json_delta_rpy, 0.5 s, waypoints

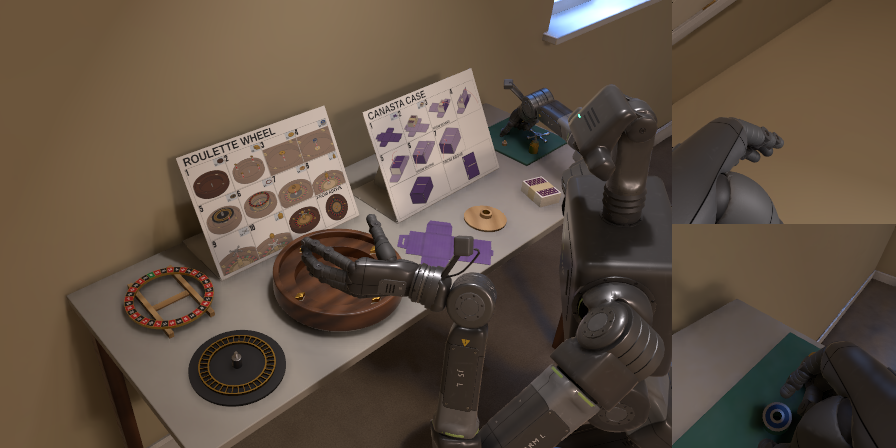R 182 -939 803, 45 -16 -88, -34 -94 0, 26, tips 15 18 124, 15 76 125, 6 43 75, -10 40 66, -21 39 60. L 485 197 1194, 69 -71 14, -72 -70 3, 96, tips 15 12 123, 21 -106 124, 4 -106 125, -13 -107 122, -28 -104 102. Base. Camera 326 994 1824, 16 -78 -60, -98 -21 1

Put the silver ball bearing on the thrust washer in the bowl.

{"right": {"position": {"x": -1.6, "y": -0.2, "z": -1.5}, "rotation": {"roll": -0.1, "pitch": 0.1, "yaw": 0.2}, "grip": 0.16, "thumb": {"thumb_x": -0.7, "thumb_y": 7.9, "thumb_z": 0.2}, "index": {"index_x": 0.1, "index_y": -6.8, "index_z": 0.0}, "middle": {"middle_x": 0.0, "middle_y": 0.0, "middle_z": 0.1}, "ring": {"ring_x": 0.1, "ring_y": 0.1, "ring_z": -0.7}, "little": {"little_x": 0.3, "little_y": 0.0, "little_z": -0.5}}, "left": {"position": {"x": -0.1, "y": -0.4, "z": 0.1}, "rotation": {"roll": -0.1, "pitch": 0.0, "yaw": 0.0}}, "base": {"forward": 0.0, "left": -0.3, "turn_left": 0.0}}
